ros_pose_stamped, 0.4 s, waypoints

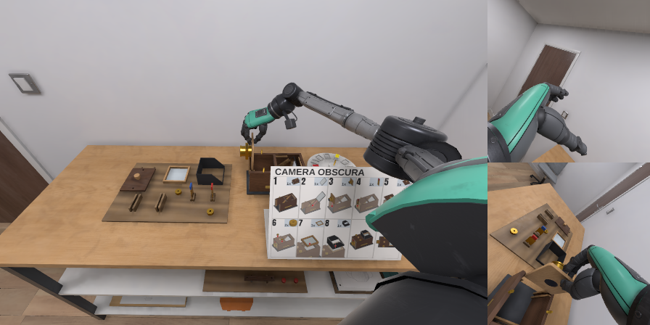R 602 -379 227, 23 -1 -97, 49 87 10, 2, tips 16 35 124, 25 52 126, 7 53 125, -10 43 56, -22 42 51. L 381 459 682, 69 -71 -15, -69 -58 -44, 96, tips 15 12 123, 21 -106 124, 4 -106 125, -13 -107 122, -28 -104 102. Base. Head -30 41. Camera 76 -42 666, 65 -37 -66, -50 -87 0
right_pose: {position: {x: 0.6015, y: -0.3790, z: 0.2267}, orientation: {x: 0.257, y: 0.959, z: 0.023, w: 0.113}}
right_gripper: {position: 0.0024}
right_thumb: {thumb_x: 0.0161, thumb_y: 0.0353, thumb_z: 0.1240}
right_index: {index_x: 0.0247, index_y: 0.0525, index_z: 0.1256}
right_middle: {middle_x: 0.0072, middle_y: 0.0529, middle_z: 0.1247}
right_ring: {ring_x: -0.0104, ring_y: 0.0431, ring_z: 0.0561}
right_little: {little_x: -0.0221, little_y: 0.0419, little_z: 0.0508}
left_pose: {position: {x: 0.3810, y: 0.4592, z: 0.6815}, orientation: {x: 0.614, y: -0.445, z: 0.643, w: 0.111}}
left_gripper: {position: 0.0960}
left_thumb: {thumb_x: 0.0150, thumb_y: 0.0120, thumb_z: 0.1231}
left_index: {index_x: 0.0211, index_y: -0.1056, index_z: 0.1242}
left_middle: {middle_x: 0.0040, middle_y: -0.1062, middle_z: 0.1253}
left_ring: {ring_x: -0.0126, ring_y: -0.1069, ring_z: 0.1215}
left_little: {little_x: -0.0281, little_y: -0.1044, little_z: 0.1022}
base: {forward: 0.0000, left: 0.0000, turn_left: 0.000}
head: {pan: -0.520, tilt: 0.717}

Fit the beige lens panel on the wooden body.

right_pose: {position: {x: 0.6021, y: -0.3791, z: 0.2171}, orientation: {x: 0.257, y: 0.959, z: 0.022, w: 0.114}}
right_gripper: {position: 0.0000}
right_thumb: {thumb_x: 0.0178, thumb_y: 0.0466, thumb_z: 0.1203}
right_index: {index_x: 0.0228, index_y: 0.0465, index_z: 0.1237}
right_middle: {middle_x: 0.0061, middle_y: 0.0464, middle_z: 0.1212}
right_ring: {ring_x: -0.0105, ring_y: 0.0434, ring_z: 0.0561}
right_little: {little_x: -0.0214, little_y: 0.0411, little_z: 0.0514}
left_pose: {position: {x: 0.3809, y: 0.4594, z: 0.6815}, orientation: {x: 0.614, y: -0.445, z: 0.643, w: 0.111}}
base: {forward: 0.0000, left: 0.0001, turn_left: 0.000}
head: {pan: -0.517, tilt: 0.715}
